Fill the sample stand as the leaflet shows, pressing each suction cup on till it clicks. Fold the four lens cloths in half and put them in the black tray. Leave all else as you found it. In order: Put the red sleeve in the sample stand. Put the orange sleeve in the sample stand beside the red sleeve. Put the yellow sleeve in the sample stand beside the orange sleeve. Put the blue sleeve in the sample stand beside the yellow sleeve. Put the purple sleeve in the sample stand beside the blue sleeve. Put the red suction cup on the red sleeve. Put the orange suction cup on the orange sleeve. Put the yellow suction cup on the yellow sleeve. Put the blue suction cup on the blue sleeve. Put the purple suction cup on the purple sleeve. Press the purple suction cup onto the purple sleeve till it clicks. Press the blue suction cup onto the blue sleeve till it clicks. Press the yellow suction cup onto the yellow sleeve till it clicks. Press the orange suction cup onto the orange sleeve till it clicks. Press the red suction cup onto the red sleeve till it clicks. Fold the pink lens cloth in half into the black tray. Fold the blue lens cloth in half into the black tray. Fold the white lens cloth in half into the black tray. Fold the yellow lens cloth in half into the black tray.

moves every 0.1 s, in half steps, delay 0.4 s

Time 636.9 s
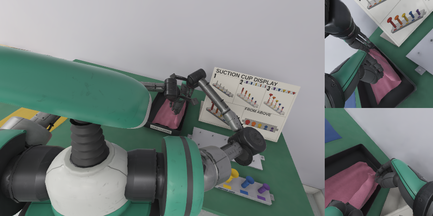C542 R545632428500600500505500600000t515544624i521557625m504552626r488549622l472552609e586605332 L534632394500600500447500415000t514465623i520452625m504457624r488453622l472452609e435582362

R482518504500508500500 L479518505500492500500e483520506
R484516503500506500500 L479514507500492500500e485518505
R483512506500506500500 L480510505500494500500
R483510506500508500500 L479508505500494500500
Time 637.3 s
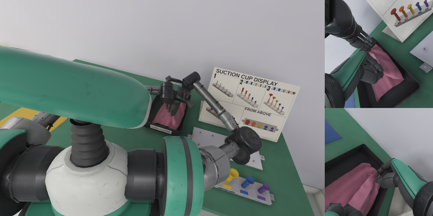C542 R541636429499600500510500600000t515544624i521557625m504552626r488549622l472552609e585607334 L530637396500600500451501413000t514465623i520453624m504457624r488453622l472452609e432585364

R480508505500508500500 L479508505501494502500
R480508505500506500500 L479508505501494502500
R482506504500506500500 L480506505500494500500
R482504504500506500500 L481504507500494500500
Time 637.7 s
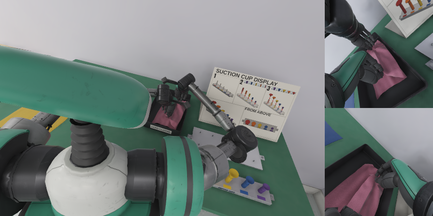C542 R538640430499600500515500599000t515544624i521557625m504552626r488549622l472552609e583609337 L526640397501600500456501410000t514465623i520453624m504457624r488453622l472452609e428588365

R482502504500506500500 L483502506498494501500
R485502505502506499500 L482500504498494501500
R489500504 L488500502500496500500
R494500502499502498500 L492500503
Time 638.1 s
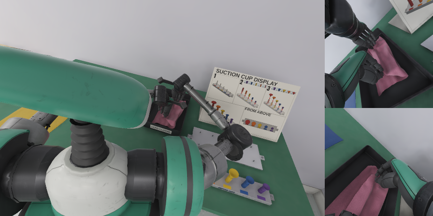C542 R534642431499600500520500598000t515544624i521557625m504552626r488549622l472552609e580610340 L521642398500600501460501408000t514465623i520453624m504457624r488453622l472452609e425589366

hold
R497500499
hold
hold
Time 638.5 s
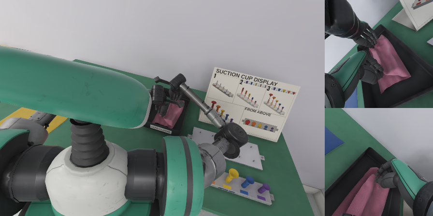C542 R531642432500600500523500597000t515544624i521557625m504552626r488549622l472552609e578611342 L518642399500600500464500407000t514465623i520453624m504457624r488453622l472452609e423589366

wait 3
R500498500501502502500 L497498499500498500500
R498496501501504502500 L497496499
R496494501500506500500 L496492499
R494492500500506500500 L494492502
R493496498500506500500 L493496505
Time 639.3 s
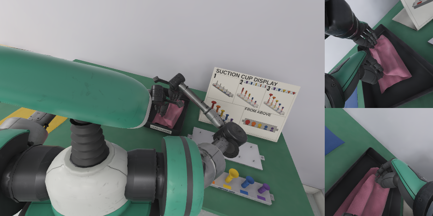C542 R530642432500600500524500597000t515544624i521557625m504552626r488549622l472552609e577611343 L518642400500600500464500407000t514465623i520453624m504457624r488453622l472452609e423589366

R495500498500506500500 L496500506
R494506496500506500500 L498506505502500499500
R495508493500506500500 L500508506
R495510491 L500510506502500499500
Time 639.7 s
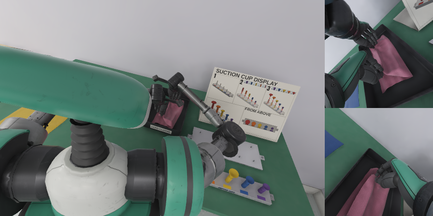C542 R529641432499600500528500596000t515544624i521557625m504552626r488549622l472552609e577611344 L517641400500600500464500407000t514465623i520453624m504457624r488453622l472452609e422589366

R497510492500504500500 L500510506502500499500e498516501
R497510492 L500510506e498522501
R498510494500504500500 L500510506504498499500e498522501
R498510494 L501510504
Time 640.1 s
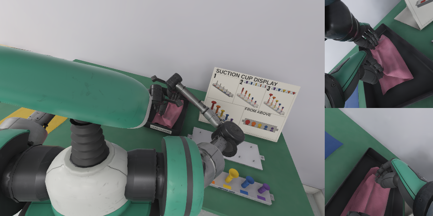C542 R528643431499600500532500595000t515544624i521557625m504552626r488549622l472552609e576612344 L516642401500600501464501407000t514465623i520453624m504457624r488453622l472452609e422589366

R498510494500502500500 L501512502502500499500
R499508496500502500500 L501508504
hold
hold
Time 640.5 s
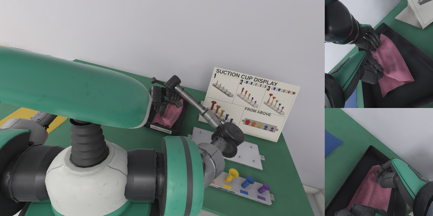C542 R528645430499600500534500594000t515544624i521557625m504552626r488549622l472552609e576613344 L516645403501600503465503406000t514465623i520453624m504457624r488453622l472452609e422593366

L500500500
hold
hold
hold
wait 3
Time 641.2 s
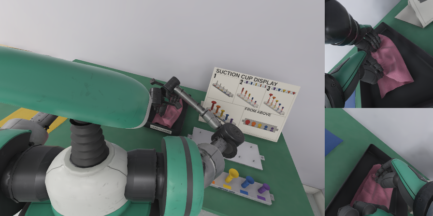C542 R528646429500600500535500594000t515544624i521557625m504552626r488548621l472552609e576613343 L517646403501600503465504406000t514465623i520453624m504457624r488453622l472452609e422594366

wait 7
R500502500
L500502500
hold
Rr499502501 L500504500
R500502500
L500504500
hold
R500500500 L500504500
R500502500 Li500508497l500499500
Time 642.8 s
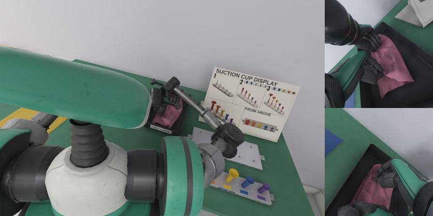C542 R528646429499600500535500594000t515544624i521557625m504552626r488549622l472552609e576614343 L517647403501600503465504406000t514465623i520453624m504457624r488453622l472452609e422594366

R501500504t501506497i500499499m500500499r500505500l500504500 L498498494t502495498i501502499m500495501r499495501l499495501
R503498508t500491500i500507500m500510500r500514501l499513501 L497496491t501504500i501489501m500488501r500489501l498487501
R502498512t500481501i500512501m500516500r500517500l500516500 L496496489t501511501i500478501m500477503r500480501l499481501
R504498511t499479501i500512501r501512499l501514500 L496496489t500513502i500478501m500477502r500481499l501483500
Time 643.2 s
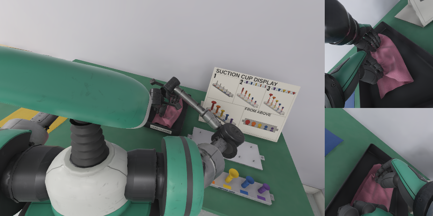C542 R528646429499600500535500594000t515544624i521557625m504552626r487550622l472552609e576614343 L517647403501600503465504406000t514465623i520453624m504457624r488453622l472452609e422595366

R504498511m500510500r500509499 L496496489i500485500m500486500l501491499
R504498511l500505500 L496498489m500494499r500494499l502494499
R504500511 L496500489t500501500i500499500
R504500511 L495500487
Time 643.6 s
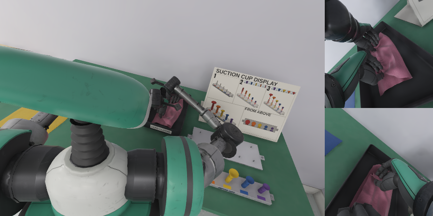C542 R528647431499600500535500594018t515532624i521566625m504564625r487564622l472566610e576614344 L516647401501600503465504406017t515471624i521439626m504439626r487438623l471435610e421595366

R504500511 L495500487
R504502511 L496500489
R503502509 L496502489
R503502509 L496504489
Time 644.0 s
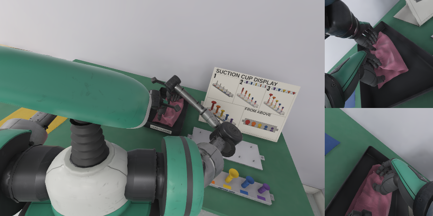C542 R529646433499600500535500594033t515523624i521571625m504571625r487571621l472573610e575614345 L515646399501600504465504407033t515477625i521429626m504429625r487429622l473427609e420595367

R503502508 L497504492
R501504504
L500502500
Rm501501500 Li500500499
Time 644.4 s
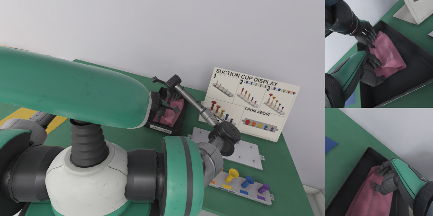C542 R530647436499600500535500594033t515522624i521571625m504571625r487571621l472573610e574614346 L514647397501600504465504406033t515477625i521429626m504429625r487428622l473427609e419595367

hold
hold
Li500501500
Rm500502501
Rr500499500l500499500 L500496500
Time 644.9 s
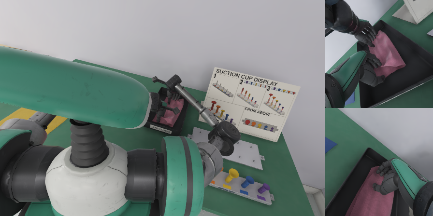C542 R530647436499600500535500594033t515522624i521571625m504570625r487571621l472573610e573614346 L514647396501600504465504406033t515477625i521429625m504429625r487428622l473427609e418595367

Rt501504500i500498500m499500500r500495500l500495500 L500492500
Rt501509499i500496499m500498500 L499484498498500501500
Ri500496499 L499476498496500501500
Rt500504499r500497500l501497500 L499470498496500501500
Rt499500500i500499500m500499500l501497500 L497468497496502501500
Rt500498501i500500501r500498500 L490466495
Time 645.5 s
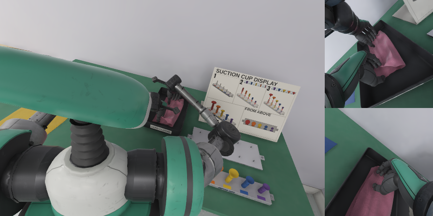C542 R530647436499600500535500594032t515523624i521570625m504570625r487569621l472571610e573614346 L514647396501600503465504406033t515477625i521429625m504429625r487428622l473427609e419595367

Rt500497501 L483468493498500501500
Rr500499500l500499500 L478468491
Rm500499500r500498500l500498500 L477470489
L482476491
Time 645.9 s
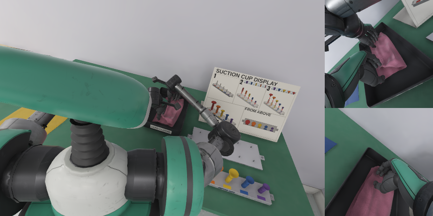C542 R530647436499600500535500594022t515530623i521566624m504568625r487564621l473566610e573614346 L514641396501600501464501407033t515477625i521429625m504429625r487428622l473427609e418593367

L487484494
hold
Rt500499500 L497496499
hold
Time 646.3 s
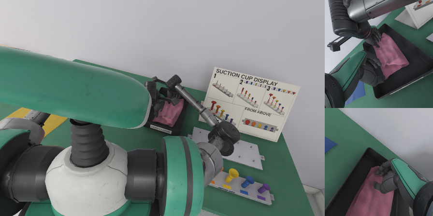C542 R530647436499600500535500594024t515528624i521567625m504568625r487563621l473565610e573614346 L510635394500600500464500407033t515477625i521429625m504429625r487428622l473427609e414590367

hold
hold
hold
hold
R499496498l500501500
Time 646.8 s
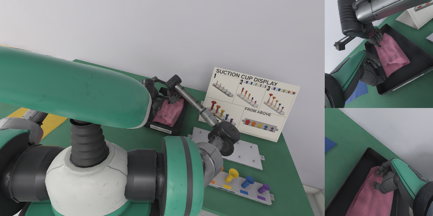C542 R530647436499600500535500594025t515527624i521567625m504567625r487562621l473564610e573614346 L508632393500600500464500407033t515477625i521429625m504429625r487428622l473427609e413589367

R499490498t500499500i500501500m500501500r500503501l500503500
R501482497t500498501i500502500m500502501r500507500l500507500
R501474497t500498501i500502500r500507500l500507500
R502468499499498498500i500502500r500505500
R506464500499496498500t500499500
R513462500500492500500
R520460502500486500500
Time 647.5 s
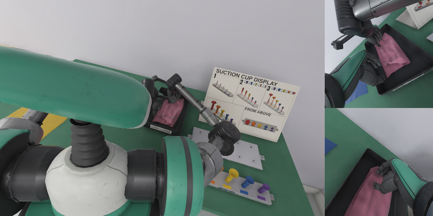C542 R530645436499600500535500594028t515525624i521568625m504569625r487567621l473569610e574613346 L508633393500600500464500407033t515477625i521429625m504429625r487428622l473427609e413589367

R522458503500484500500
R522458503500484500500
R518468502500488500500
R511480500
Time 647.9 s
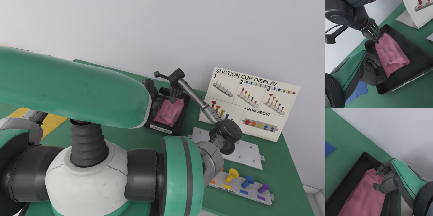C542 R532638436500600500531500595030t515524625i521569625m504569626r487570622l473572610e574611346 L508632393500600500464500407033t515477625i521429625m504429625r487428622l473427609e413589367

R504490501502498499500
R502496499
R500500500500498500500
hold
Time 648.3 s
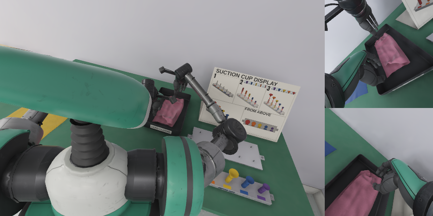C542 R536631437500600500521500598030t515524625i521569625m504569626r487570622l473572610e576608345 L508632393500600500464500407033t515477625i521429625m504429625r487428622l473427609e413589367

hold
hold
hold
R499504498t500506500i500495500m500495500r500495500l500495500 L503502501500504500500t500499500r500504500l500503500
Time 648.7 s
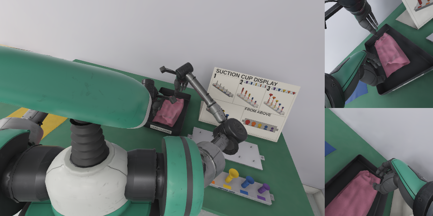C542 R537630437500600500520500598030t515524625i521569625m504569626r487570622l473572610e577608345 L508632393500600500464500407033t515477625i521429625m504429625r487428622l473427609e413589367

R498510501 L508504504500510500500t500494499i500502500m500501500
R494518502500498500500t500506500i500495500m500494500r500495500l500495499 L514508510498520501500t500497500i500501500m500502500r500502500l500502500
R493526505500496500500t500505500i500495500m500494500r500495500l500494499 L520510514498530501500t500498500m500501500r500501500l500501500
R493532505500496500500t500505500i500495500m500494500r500495500l500495500 L521512518498534501500t501493499i500503500m500502500
R493534505500496500500t500505500i500495500m500494500r500495500l500496500 L523512517498536501500t500499500i500500501m499500500
R492530503500496500500t500505500i500495500m500494500r500495500l500495500 L522512515498536501500t500495499i500503500m500502500
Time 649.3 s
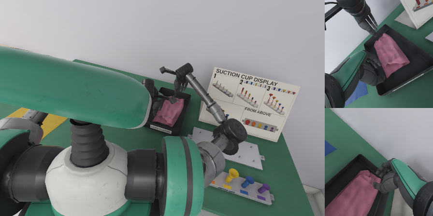C542 R536631437500600500520500598022t515528625i521566625m504565626r487566622l473568610e577608345 L509633394500600500462500408031t515476624i521430625m504429625r487431622l473429609e413590367

R494528502500496500500t500505500i500495500m500494500r500495500l500495500 L521514516498534501500t499504501i500501500
R498524501t500505500i500495500m500494500r500494500l500495500 L515516514500522500500
R500520500t500505500i500494500r500494500l500495500e503500497 L512518511500512500500
R500518500t500503499i500498499m500498499l500496500 L509518507
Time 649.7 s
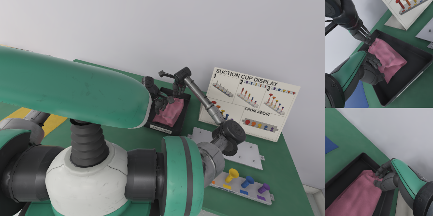C542 R535637438500600500517500598010t515534625i521560625m504558626r487560622l473562609e576611344 L513635397499600498441498419023t516470624i521432625m504431625r487432622l473430609e414593367

R500516500t500507497i499496498m500498498 L506518504
R500514500t501512495i499494497m500496498r500495500l500497500 L503514503
R499508498t501515494i499492497m500495498l500496500 L503510503e502496499
Rt502513495 Le502494499
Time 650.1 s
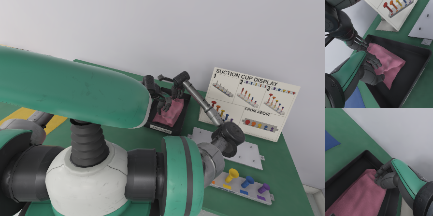C542 R534642438500600500516500599000t515540625i521554626m504551626r487553622l472555609e576612344 L516639400498600498428497430025t515473625i521433625m504433625r487432622l473430609e416596367

R500500500
R500500500
hold
hold
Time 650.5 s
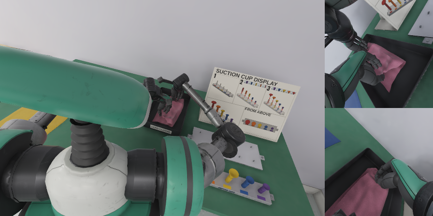C542 R534645438500600500516500599000t515544623i521553625m504549625r487548622l472551609e576613343 L518642401498600498428497431026t515474625i521433625m504433625r487432622l473430609e417597367

hold
hold
L500506500
L500514500
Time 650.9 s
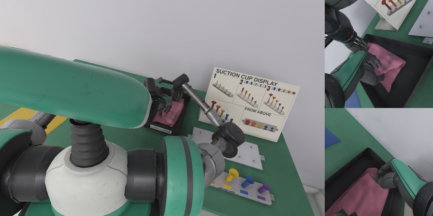C542 R534645438500600500516500599000t515544623i521553625m504549625r487547622l472549609e576613343 L518642401498600498428497431026t515474625i521433625m504433625r487432622l473430609e417596367

L500518500
L500516500
hold
L500502500
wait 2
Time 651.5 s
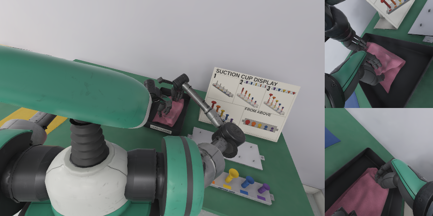C542 R534645438500600500516500599000t515544623i521553625m504549625r487547622l472549609e576613343 L518645401498600498428497431026t515474625i521433625m504433625r487432622l473430609e417597367

L500500500t500499500l500501500
hold
L500502500
hold
L499502498
L499502498
L500502500
L500502500
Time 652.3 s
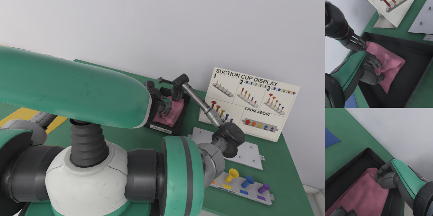C542 R534645438500600500516500599000t515544623i521553625m504549625r487547622l472549609e576613343 L518646401498600498428497431025t515473625i521433625m504433625r487432622l473431609e417598367

Lt500494500i500505500m500505500r500505500l500505500
L503500501
L504500505t500494500i500505500m500505500r500505500l500505500
L506500504t500494500i500505500m500505500r500505500l500505500
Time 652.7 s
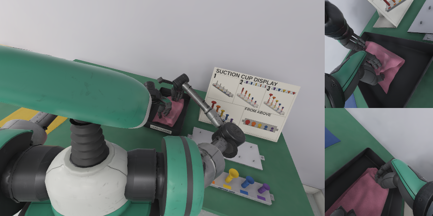C542 R534645438500600500516500599000t515544623i521553625m504549625r487547622l472549609e576613343 L518647401498600498428497431025t515473625i521433625m504433625r487432622l473431609e417598367

L505500502t500494500i500505500m500505500r500505500l500505500
L505500502t500494500i500506500m500505500r500505500l500505500
L503500503t500494500i500506500m500505500r500505500l500505500
L503502503t500493500i500506500m500505500r500505500l500505500
